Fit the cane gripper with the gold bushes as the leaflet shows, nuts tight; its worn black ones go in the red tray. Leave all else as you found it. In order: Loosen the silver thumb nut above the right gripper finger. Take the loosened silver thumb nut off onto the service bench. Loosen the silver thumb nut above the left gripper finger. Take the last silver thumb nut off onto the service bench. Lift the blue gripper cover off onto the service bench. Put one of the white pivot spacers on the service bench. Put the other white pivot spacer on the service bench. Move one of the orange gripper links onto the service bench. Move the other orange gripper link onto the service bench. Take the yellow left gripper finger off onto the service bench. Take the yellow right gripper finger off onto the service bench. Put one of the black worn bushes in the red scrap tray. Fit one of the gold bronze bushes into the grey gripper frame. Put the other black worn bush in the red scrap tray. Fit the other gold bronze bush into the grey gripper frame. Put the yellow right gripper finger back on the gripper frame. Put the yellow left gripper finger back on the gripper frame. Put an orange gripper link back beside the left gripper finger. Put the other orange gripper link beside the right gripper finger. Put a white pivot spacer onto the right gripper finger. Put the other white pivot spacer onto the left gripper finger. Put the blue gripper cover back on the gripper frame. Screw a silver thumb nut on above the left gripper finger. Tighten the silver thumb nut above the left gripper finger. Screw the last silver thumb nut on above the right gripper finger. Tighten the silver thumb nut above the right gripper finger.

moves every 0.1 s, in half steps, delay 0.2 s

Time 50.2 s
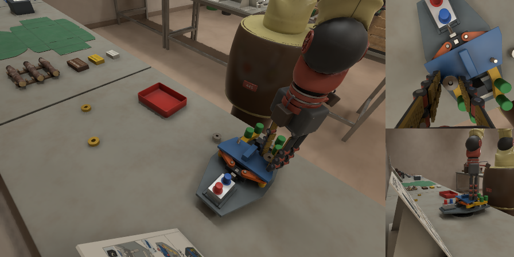C544 R556595329500600500470500596035e572441389

R499496504500598500500
R499496504500562500500
hold
hold
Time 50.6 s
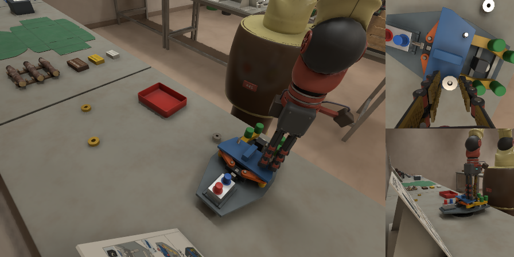C544 R556595329500600500546500589035e572442389

R500496502498500500482
hold
hold
hold
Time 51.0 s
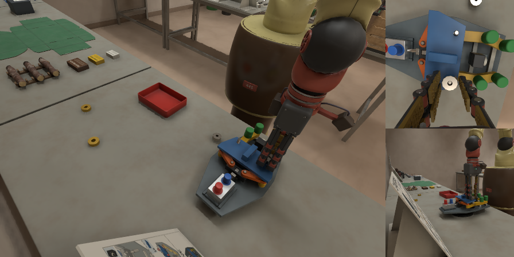C544 R556595329500600500554500584035e572441389

hold
hold
hold
hold
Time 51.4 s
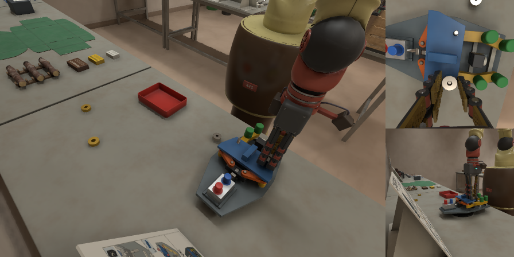C544 R556595329500600500554500584029e572441390

hold
hold
R500498502500456500500
R500496502500410500500
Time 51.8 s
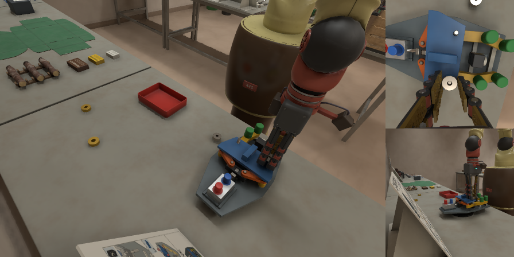C544 R556595329500600500554500584028e572441389

R500496502500394502500
R500496502500394502500
R500496502500394500500
R500496502500394500500
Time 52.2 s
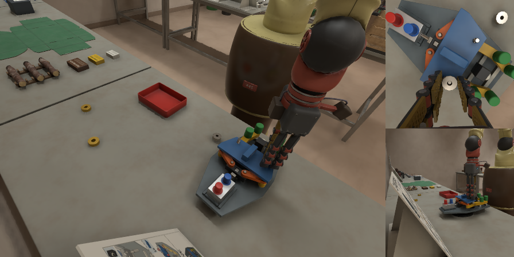C544 R556595330500600500505500600028e572441389

R500496502500394500500
R500496502500392500500
R500496502500392500500
R500496502500394500500
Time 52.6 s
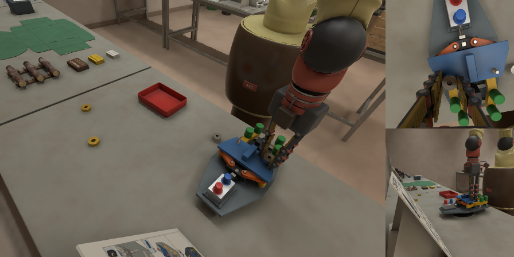C544 R556595330500600500432500573028e572441389

R500496502500394500500
R500496502500394500500
R500496502500394500500
R500496502500394500500
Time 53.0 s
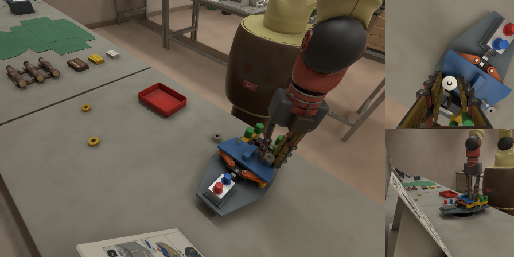C544 R556595330500600500400500502028e572442389

R500496502498394500500
R500496502498392500500
R500496502500392500500
R500496502500394502500
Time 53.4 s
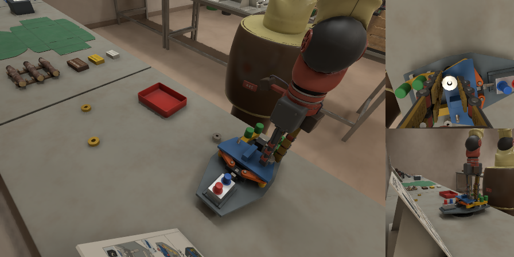C544 R556595329500600500429500430028e572441390

R500496502500394500500
R500496502500394500500
R500496502498394500500
R500496502498394500500
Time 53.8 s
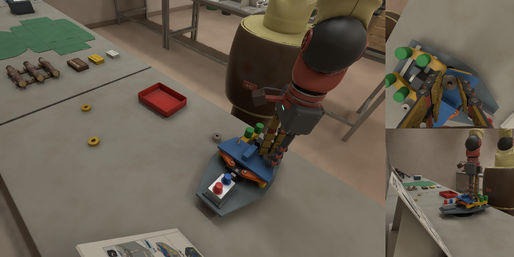C544 R556595329500600500501500400028e572442390

R500496502498392500500
R500496502498400500514
R500496502498438500507
R500496502498478500500
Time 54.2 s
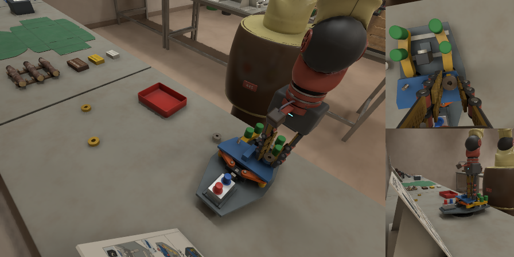C544 R556595329500600500573500432028e572442390

hold
hold
hold
hold
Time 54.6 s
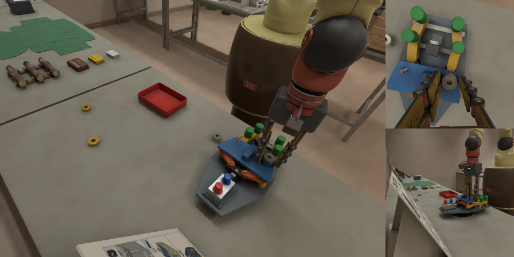C544 R556595329500600500589500455039e572441390

hold
R499498504500508500500
R502498502500544500500
R502496502500584500500
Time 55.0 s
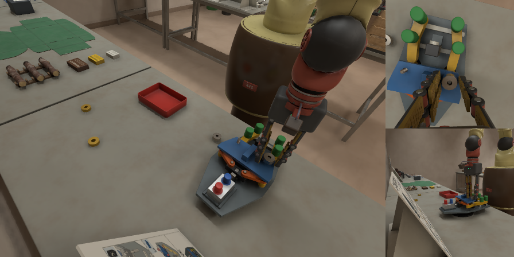C544 R556595329500600500589500454035e572441390

R500496502500604500500
R500496502500606500500
R500496502500606500500
R502496502500606500500
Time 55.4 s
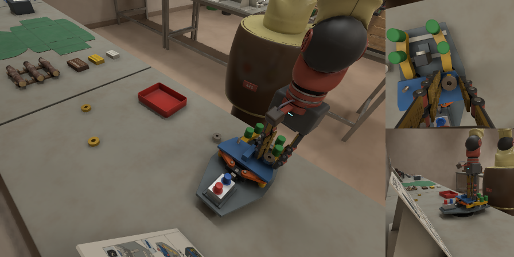C544 R556595329500600500554500416035e572441390

R502496502500606500500
R500496502500606500500
R500498502500606500500
R499498504500606500500
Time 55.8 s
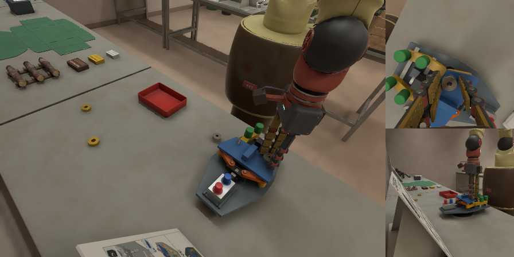C544 R557595329500600500477500403035e572442390

R499496504500608500500
R500496502498608500500
R500496502498606500500
R499496504500606498500
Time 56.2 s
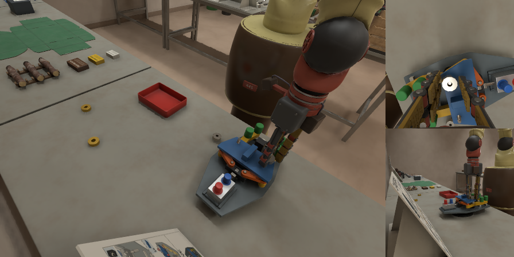C544 R556595329500600500414500449035e572442390

R499496504500606498500
R500498502500606500500
R500498502500606500500
R502496502500606500500
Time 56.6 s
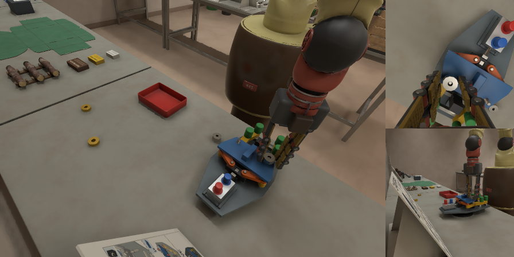C544 R556595329500600500404500526035e572442390

R499496504500606500500
R499496504500606500500
R499496504500606500500
R499496504498606500500
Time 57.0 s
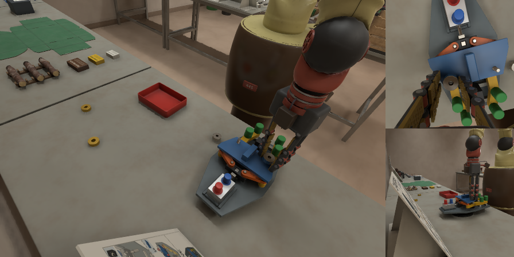C544 R557595329500600500451500587035e572442390

R499496504498606500500
R499496504500600498500
R499498504500562498500
R500498502500522500500
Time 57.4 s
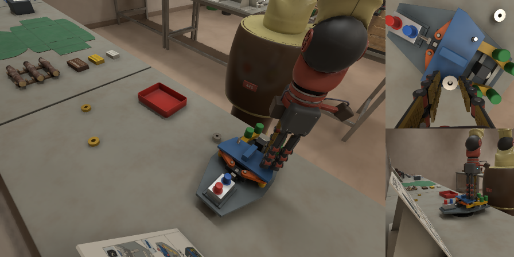C544 R556595329500600500529500596035e572442390

hold
R500496502500500500482
Re498498486
hold
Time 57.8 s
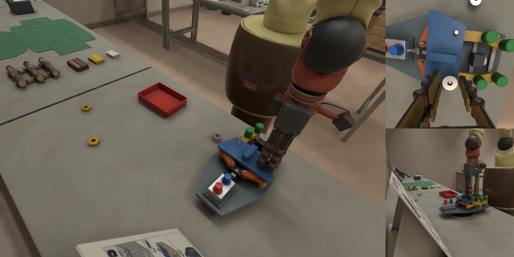C544 R556595329500600500555500584035e572442390

hold
hold
hold
hold
